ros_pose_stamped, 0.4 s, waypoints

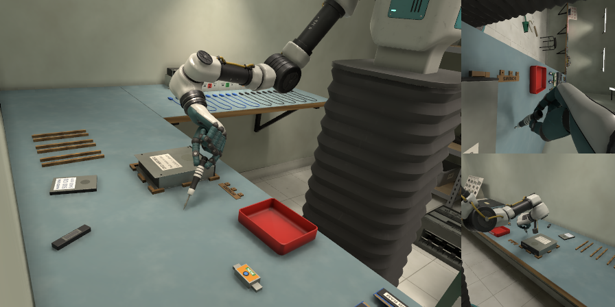R 512 -208 888, 59 33 -73, -49 87 -1, 4, tips 15 34 124, 16 62 125, 6 44 66, -9 40 59, -20 38 54. Base. Camera 978 338 1226, -66 -64 -40, -72 68 9
pose: {position: {x: 0.5121, y: -0.2079, z: 0.8879}, orientation: {x: -0.239, y: 0.900, z: 0.091, w: 0.353}}
gripper: {position: 0.0036}
thumb: {thumb_x: 0.0152, thumb_y: 0.0343, thumb_z: 0.1242}
index: {index_x: 0.0156, index_y: 0.0617, index_z: 0.1254}
middle: {middle_x: 0.0065, middle_y: 0.0441, middle_z: 0.0661}
ring: {ring_x: -0.0095, ring_y: 0.0398, ring_z: 0.0591}
little: {little_x: -0.0202, little_y: 0.0379, little_z: 0.0539}
base: {forward: 0.0000, left: 0.0000, turn_left: 0.000}

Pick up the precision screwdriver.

pose: {position: {x: 0.5351, y: -0.2104, z: 0.9394}, orientation: {x: -0.180, y: 0.951, z: 0.076, w: 0.241}}
gripper: {position: 0.0000}
thumb: {thumb_x: 0.0159, thumb_y: 0.0461, thumb_z: 0.1207}
index: {index_x: 0.0166, index_y: 0.0508, index_z: 0.1226}
middle: {middle_x: 0.0063, middle_y: 0.0440, middle_z: 0.0668}
ring: {ring_x: -0.0097, ring_y: 0.0401, ring_z: 0.0590}
little: {little_x: -0.0195, little_y: 0.0377, little_z: 0.0540}
base: {forward: 0.0000, left: -0.0001, turn_left: -0.001}
